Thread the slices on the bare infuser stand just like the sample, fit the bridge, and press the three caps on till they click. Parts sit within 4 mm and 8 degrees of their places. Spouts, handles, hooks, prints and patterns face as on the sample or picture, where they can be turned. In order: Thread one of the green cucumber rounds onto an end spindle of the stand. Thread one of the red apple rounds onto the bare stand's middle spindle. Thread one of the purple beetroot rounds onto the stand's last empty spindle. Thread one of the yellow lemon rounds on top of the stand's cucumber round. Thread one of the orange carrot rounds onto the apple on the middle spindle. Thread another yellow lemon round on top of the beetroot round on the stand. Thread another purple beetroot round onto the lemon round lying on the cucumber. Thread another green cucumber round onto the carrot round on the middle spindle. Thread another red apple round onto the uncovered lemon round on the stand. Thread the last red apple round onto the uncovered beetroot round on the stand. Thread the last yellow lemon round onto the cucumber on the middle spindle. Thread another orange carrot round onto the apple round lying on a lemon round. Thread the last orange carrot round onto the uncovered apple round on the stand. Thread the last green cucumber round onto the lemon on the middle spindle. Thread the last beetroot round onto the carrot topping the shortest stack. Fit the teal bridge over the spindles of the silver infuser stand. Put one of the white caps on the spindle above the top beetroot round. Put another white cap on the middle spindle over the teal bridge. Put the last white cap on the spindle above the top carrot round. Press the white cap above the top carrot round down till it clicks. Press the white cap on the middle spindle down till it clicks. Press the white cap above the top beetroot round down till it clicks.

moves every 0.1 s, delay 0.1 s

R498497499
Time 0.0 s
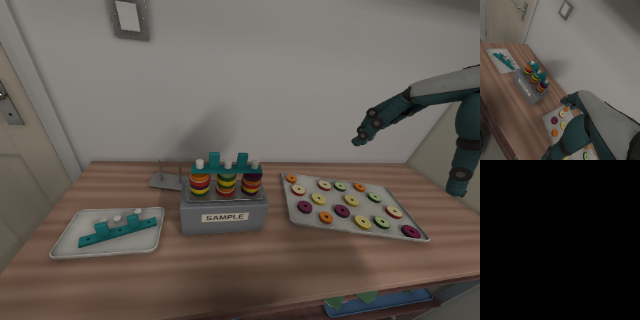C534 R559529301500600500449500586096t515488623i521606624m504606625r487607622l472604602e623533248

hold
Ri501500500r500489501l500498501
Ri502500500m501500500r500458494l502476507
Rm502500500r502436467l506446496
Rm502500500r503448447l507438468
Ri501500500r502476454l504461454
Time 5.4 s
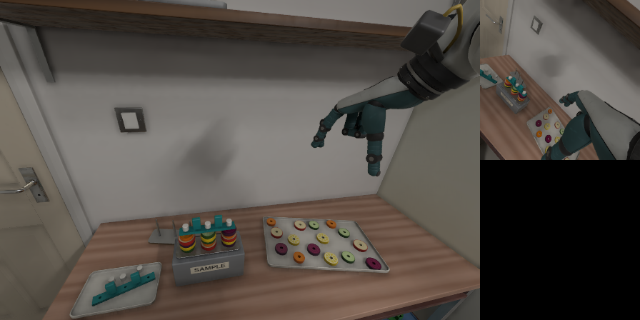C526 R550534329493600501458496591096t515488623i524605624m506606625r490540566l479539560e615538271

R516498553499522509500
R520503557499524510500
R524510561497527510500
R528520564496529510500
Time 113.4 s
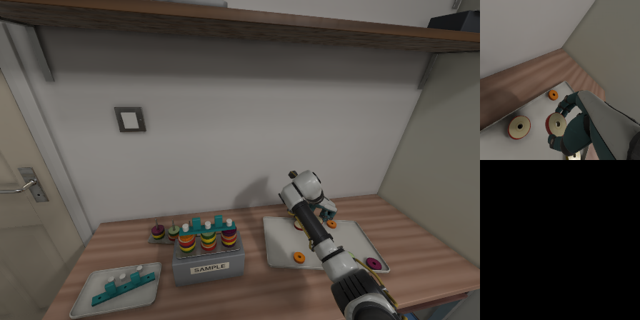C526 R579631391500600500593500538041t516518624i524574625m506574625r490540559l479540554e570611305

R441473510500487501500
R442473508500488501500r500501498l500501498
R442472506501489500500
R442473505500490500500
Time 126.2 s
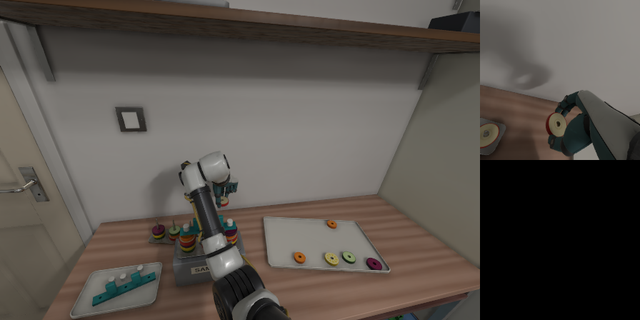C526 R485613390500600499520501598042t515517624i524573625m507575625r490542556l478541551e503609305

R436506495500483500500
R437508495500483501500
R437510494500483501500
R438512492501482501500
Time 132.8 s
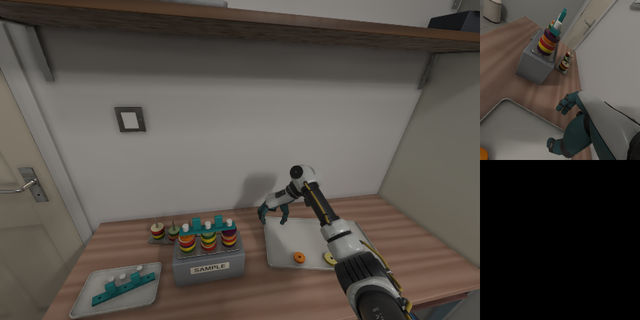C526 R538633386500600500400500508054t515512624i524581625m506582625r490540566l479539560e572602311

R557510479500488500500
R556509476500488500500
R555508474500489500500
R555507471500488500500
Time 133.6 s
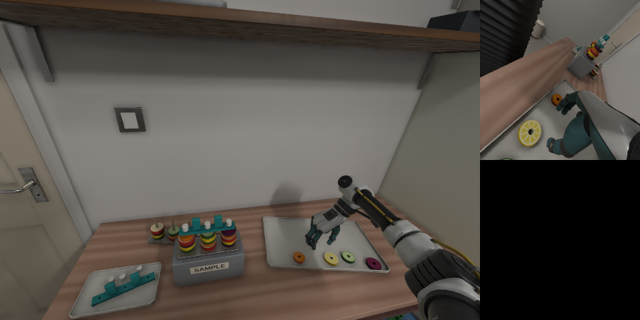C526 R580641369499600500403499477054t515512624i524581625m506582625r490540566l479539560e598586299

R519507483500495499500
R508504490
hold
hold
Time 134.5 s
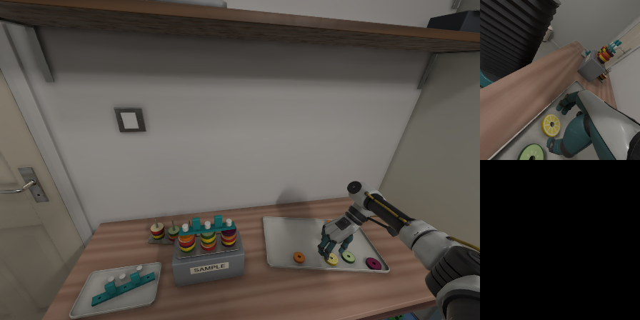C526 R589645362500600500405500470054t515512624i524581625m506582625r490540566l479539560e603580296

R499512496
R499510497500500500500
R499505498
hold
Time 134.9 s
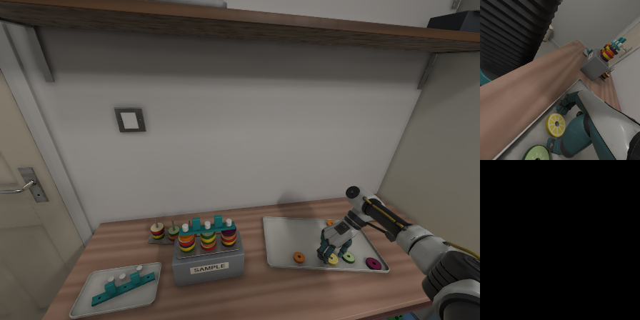C526 R589650361500600500405500470054t515512624i524581625m506582625r490540566l479539560e602583296

hold
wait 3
R499497497
hold
hold
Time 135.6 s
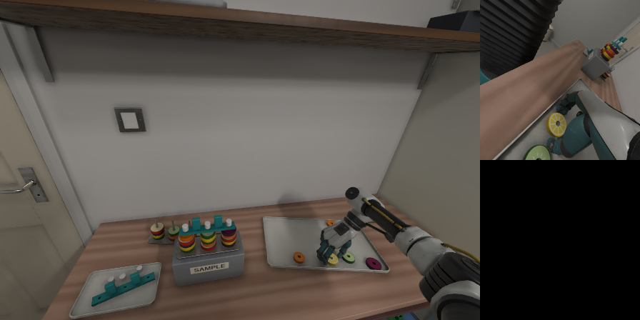C526 R589650361500600500405500470054t515512624i524581625m506582625r490540566l479539560e602584296

hold
R499499498t500505500i500495500m500495500
R499500498
Rt500505500i500495500m500495500
Rt500504500i500495500m500495500
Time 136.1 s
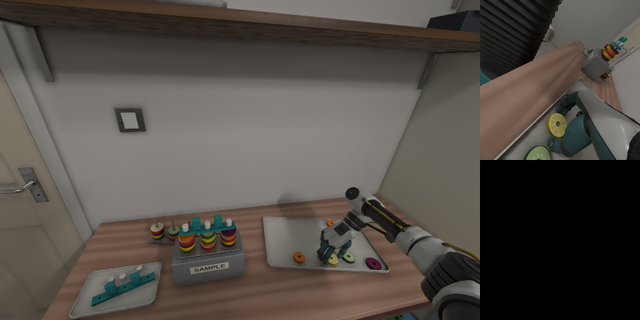C526 R589651361500600500405500470048t515515624i524578625m506578625r490540566l479539560e602583296

R499498498t500504500i500495500m500495500
R499497498t500499500i500495500m500499500
R499490498i500498500m500501500
R497481500t500505500m500498500l500500499
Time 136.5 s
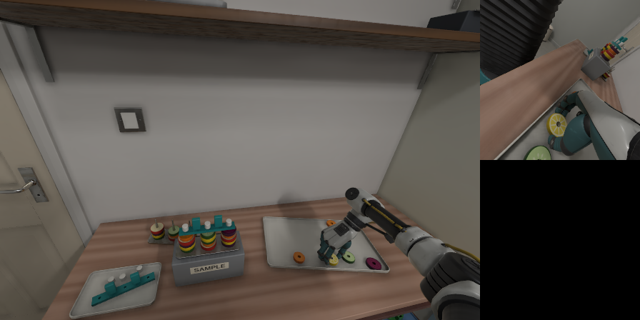C526 R589651361500600500405500470042t515517624i524573625m506574625r490540566l479539560e602584296

R489473507500504500500t500510499i499497499m500495499r500500498l501501498
R479472515500509500500t501513498i499495499m500493498r500500497l501500497
R465480525500514500500t500503500i500496500m500496500r500500501l500500501
R455491531500516500500t500502501m500497501r500500502
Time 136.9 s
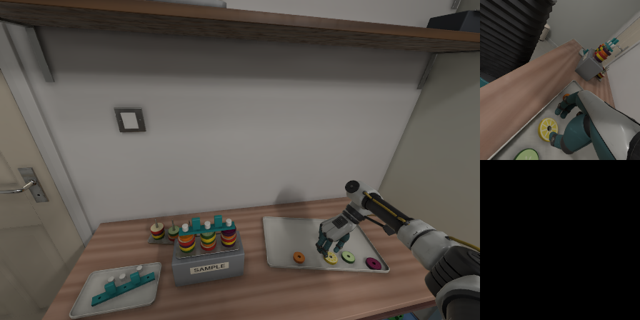C526 R586644363500600500404500472034t515522624i524571625m506572625r490540565l479539559e602580297

R456498529500514500500t499500501i500497501m500497501l500500502
R474498517500509500500t500503500i500496500m500496500
R491498505t500505500i500495500m500495500
R500498498i500495500m500495500
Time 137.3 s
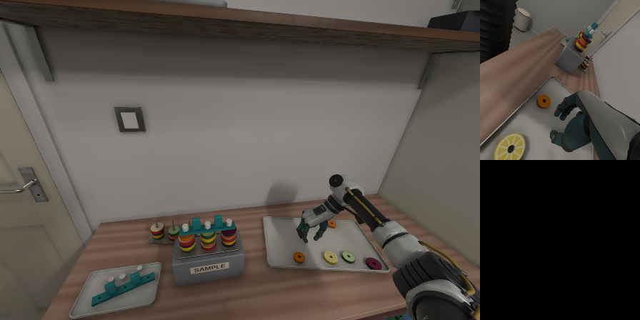C526 R572641374500600499400500491026t515526624i524567625m506567625r490540566l479539560e595590301

Rt500504500i500495500m500495500
Rt500504500i500495500m500495500
Rt500504500i500495500m500495500
Rt500504500i500495500m500495500
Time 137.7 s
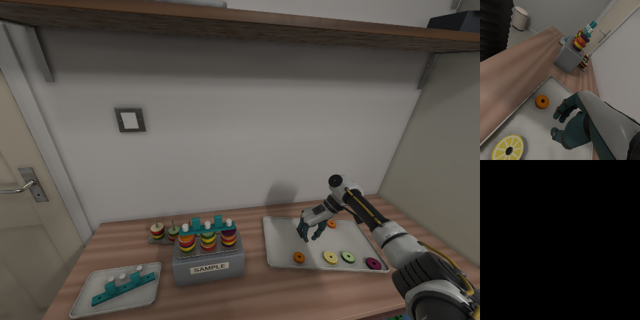C526 R571641375500600499400500493014t515531624i524560625m506560625r490540566l479539560e595590301

Rt499504500i500495500m500495500
Rt499505500i500494500m500495500
Rt499500500i500498500m500500501
R502497496500499500500t500486500i500515500m500517500
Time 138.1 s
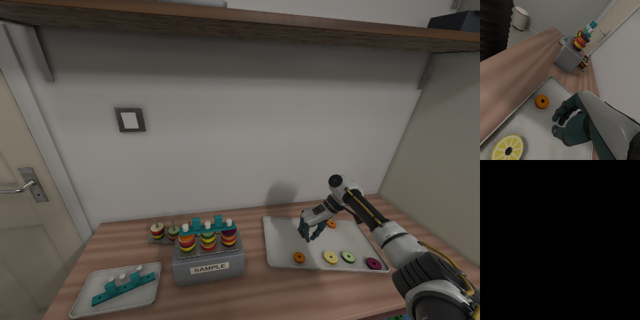C526 R571641375500600499400500492003t515536624i524554626m506554625r490540566l479539560e595590301

R505495494501498500500t500475500i501526501m500524500
R510494490501496500500i501522500
R515493487501494500500i500516499m500514499
R520493484500492500500i499507499m500507500
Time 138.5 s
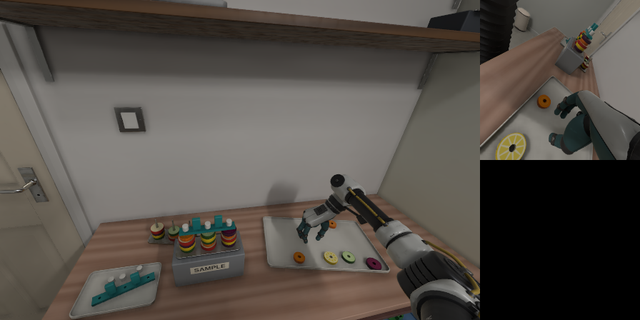C526 R573640373500600500401500490042t515517625i525574627m506575626r490540566l479539560e597587300

R525493481500491500500m500504500
R527498479500490500500
R527503479500490500500
R521507483500492500500
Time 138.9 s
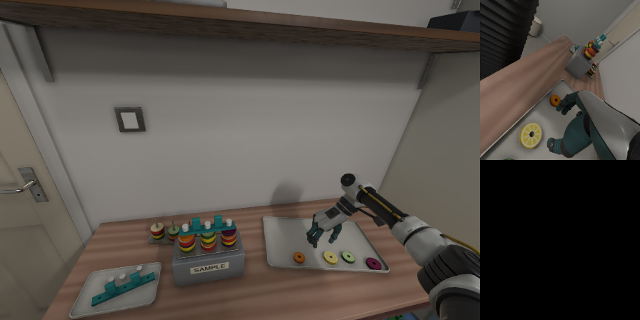C526 R580639368500600500402500480054t515512624i524581626m506581625r490540566l479539560e602580297

R513509488500495500500
R506511492500497499500
R502511495
R500507497
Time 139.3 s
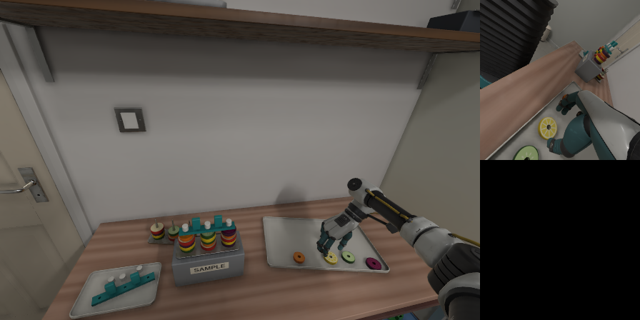C526 R588643363500600500404500471054t515512624i524581626m506581625r490540566l479539560e603578296

R499502498
R499499498500500500500
hold
hold
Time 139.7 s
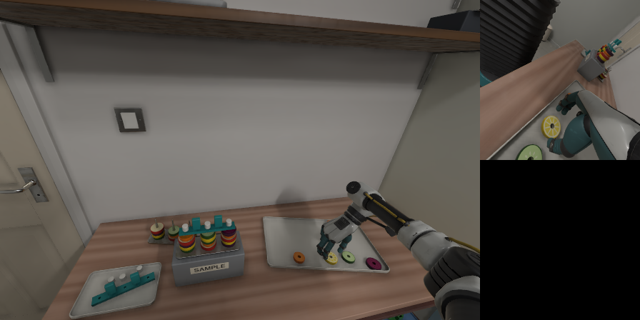C526 R588645363500600500405500470054t515512624i524581626m506581625r490540566l479539560e602580296

R501502497
R502507497
R502511497
R500511498
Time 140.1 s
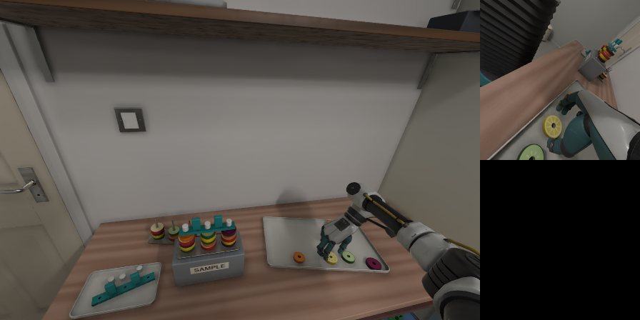C526 R589647363500600500405500470054t515512624i524581626m506581625r490540566l479539560e602582296

R499506498
hold
hold
R499498498
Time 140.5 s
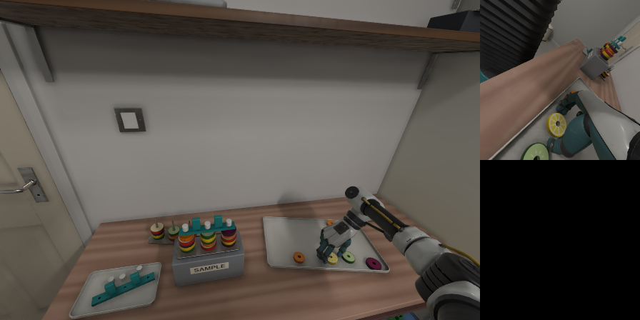C526 R589650362500600500405500470054t515512624i524581626m506581625r490540566l479539560e601585296

hold
R499499498t500506500i500495500m500495500
R499499498
R499500498t500506500i500495500m500495500
Rt500504500i500495500m500495500
Rt500504500i500494500m500495500
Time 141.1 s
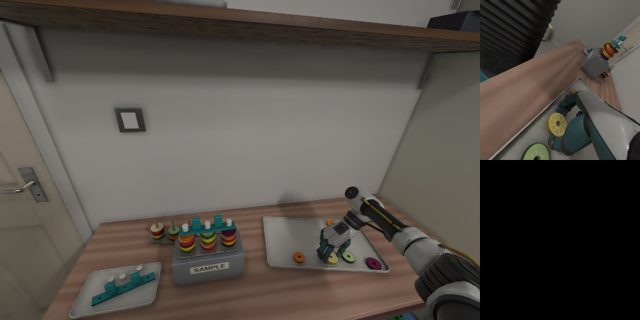C526 R589651363500600500405500470044t515517624i524576626m506577625r490540566l479539560e600585297

Rt500499500m500499500
R499494498t500502499i500499499m500499499
R500486498t501508499i500498499m500497499r500500498l500500498
R495477502500502500500t501512498i499497499m500495499r500500497l501500497
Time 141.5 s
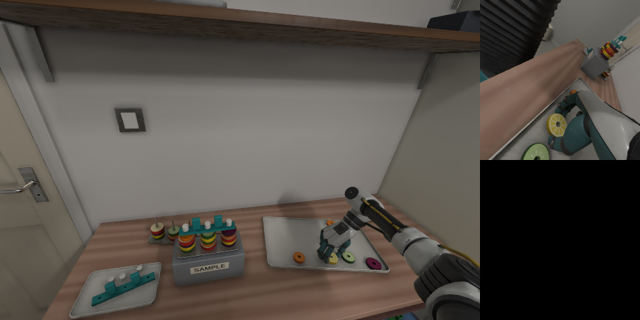C526 R589651363500600500405500470042t515517625i524573626m506574626r490540566l479539560e600585297

R488470508500505500500t501512499i499496500
R474473517500510500500t501511498i499495499r500500497l501501497
R462482526500515500500t501511498i500493499m500493498r500500497
R453493531500517500500l500500498
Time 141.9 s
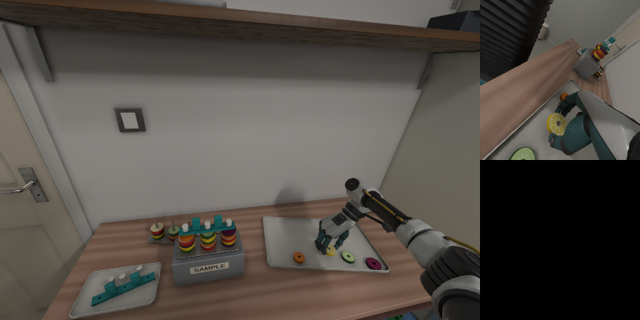C526 R585642366500600500403500476039t515520624i524573625m506574625r490540563l479539557e601581297

R449498534500518500500r500500497l500500498
R448498533501518500500
R446497531501518500500t500511498r500501497l500501498
R446494528501518500500
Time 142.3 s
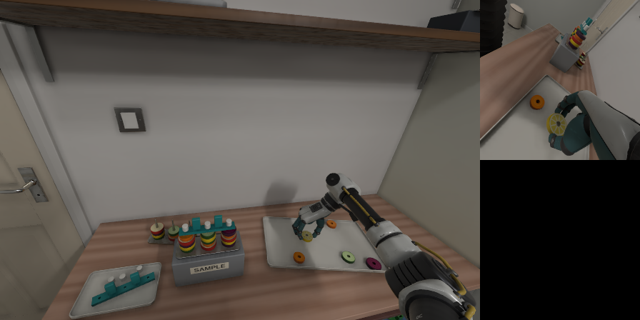C526 R567640378500600499400500499038t515520624i524572625m507573625r490540560l479540554e591593303

R445492526500518500500
R444489523500518500500i499495499r500501498l500501498
R443487519501518500500
R443484515501519499500
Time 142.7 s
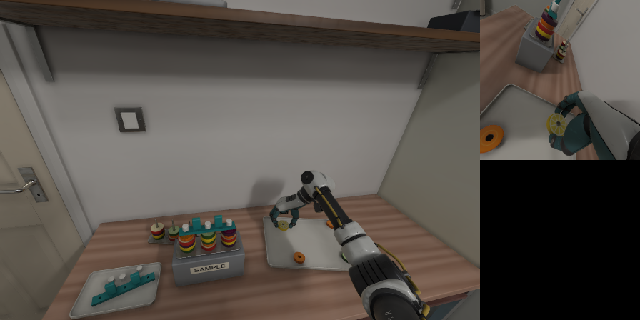C526 R546638389500600499403500522038t515520624i524572625m507573625r490541558l479541552e577601309

R444482512501520499500t501511498r499501499
R443481508500520500500
R444481505500521500500
R444481501500521500500
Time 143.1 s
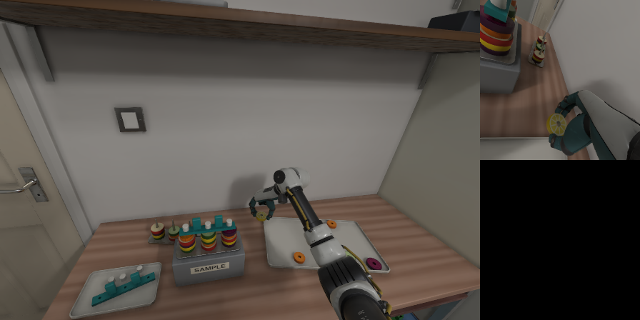C526 R527633394500600500410500544038t515520624i524572625m507573625r490542556l478541551e561608311

R445481499501521500500
R447482496501520499500
R448483495501521499500
R448484493500521499500
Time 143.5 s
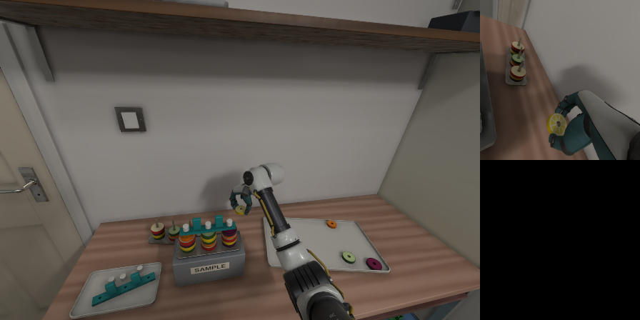C526 R504626395500600500427500569038t515520624i524572625m507573625r490542556l478541551e541613311

R448486492500521500500
R448487490500521500500
R448490490500520499500
R448491489501520499500
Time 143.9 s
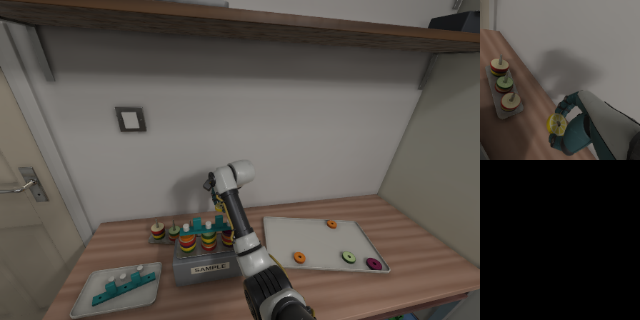C526 R484621393499600500449500586038t515520624i524572625m507573625r490542556l478541551e518613308

R447493489501520499500
R446497487501521499500
R446500487500521500500
R448504487500520500500
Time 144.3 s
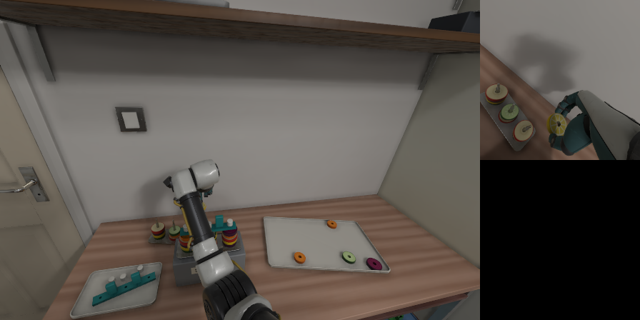C526 R465619389500600500474500597038t515520624i524572625m507573625r490542556l478541551e498608301

R452509487500519500500
R462512488501515499500
R474512490501511500500
R486509494501507500500
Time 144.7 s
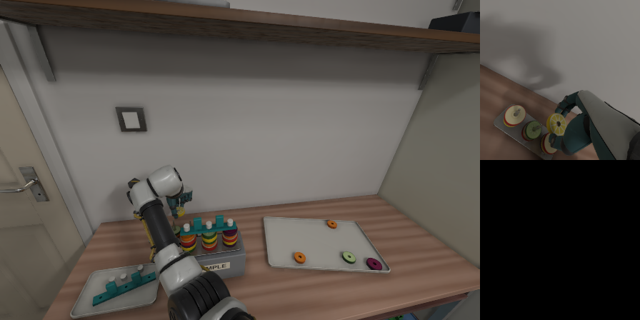C526 R446623384500600500498500600038t515520624i524572625m507573625r490542556l478541551e485601295

hold
R499500498
hold
hold
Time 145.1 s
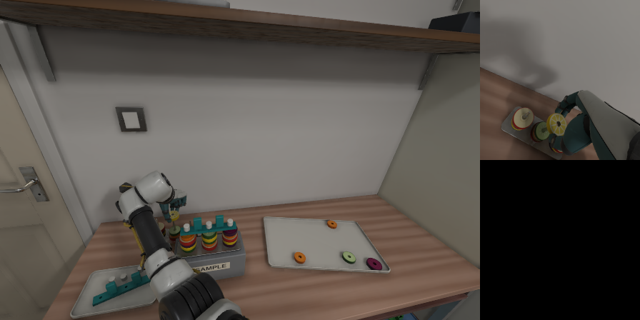C526 R443626383500600500505500600038t515520624i524572625m507573625r490542556l478541551e483600294

hold
hold
Rt502511498r500501500
R501498499
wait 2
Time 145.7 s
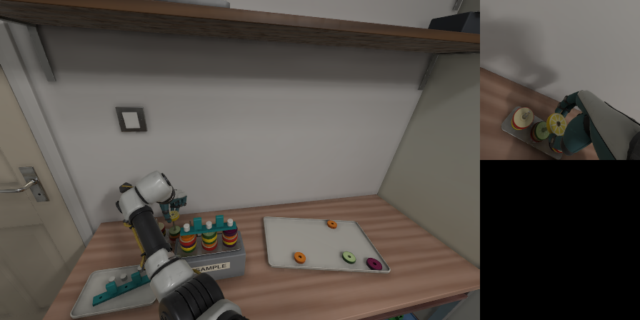C526 R443626383500600500504500600038t515520624i524572625m507573625r490543556l478541551e483601294

hold
R499504498
R499509498
R499514498
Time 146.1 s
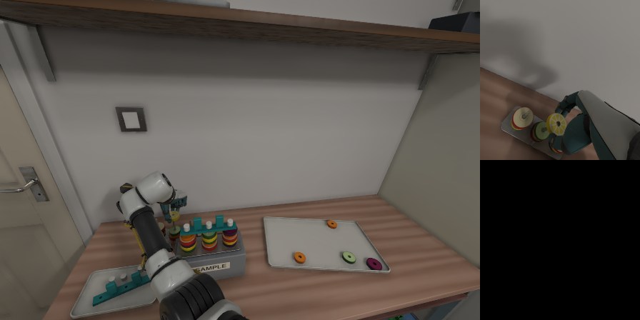C526 R443627383500600500504500600038t516520624i524572625m507573625r490543556l478541551e484601294

R500514498
R500510498
hold
hold
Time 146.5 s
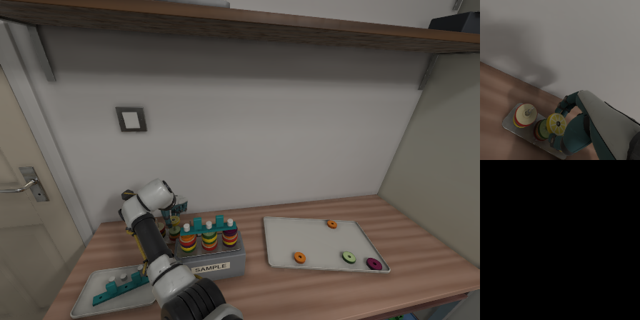C526 R443632383500600500504500600038t516520624i524572625m507573625r490543556l478541551e484603293

hold
R500501498t501516497i499492499m499492498
R499504498t501518496i499491498m499491497
R499508498t501519496m499490497
R500511498i499491498
R500516498
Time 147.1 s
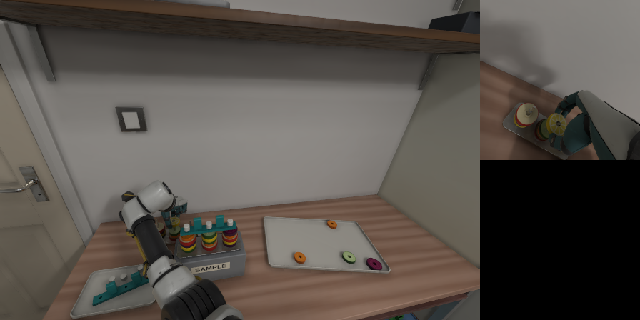C526 R443633383500600500504500600037t516520624i524572625m506572625r490543556l478541551e484603293

R500520499t501519496
R500521498
R500517498
R500510498
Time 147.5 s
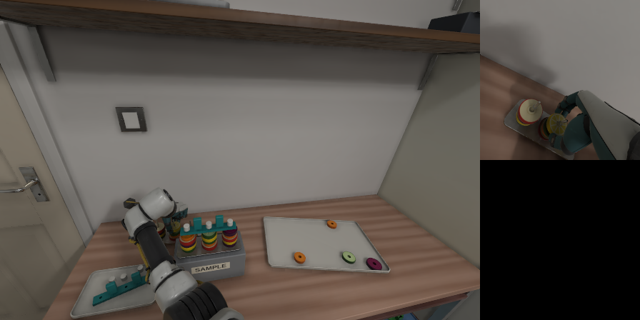C526 R443640383500600500504500600036t515520624i524571625m506572625r490543556l478541551e485605292

hold
hold
R500501499t501514497i499493499m500493498
R500499498t500505500i500498500m500498500
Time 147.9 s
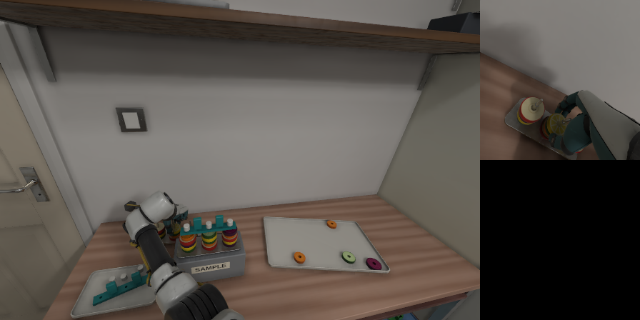C526 R443642383500600501504499600036t515520624i524571625m506572625r490543556l478541551e485606292

Rt500499500i500501500m500501500
R500497498t500497500i500503500m500503500
R500490498t500496500i500505500m500505500
R500479498
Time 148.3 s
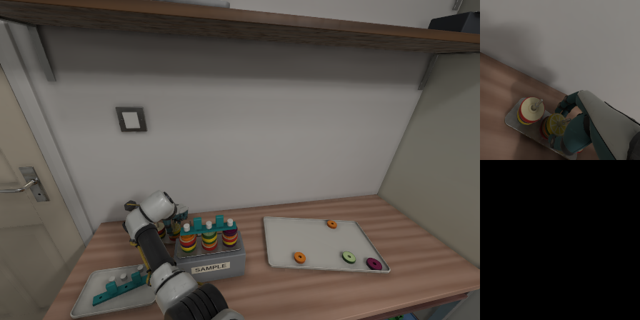C526 R443642383500600500504500600039t515518624i524572625m506573625r490543556l478541551e486606292

R500465499i500503500
R502456499i500502500r500498504l501498503
R511453499500503500500i500502500m500501500r500499504l501498505
R524456500499506500500r500498507l500499504
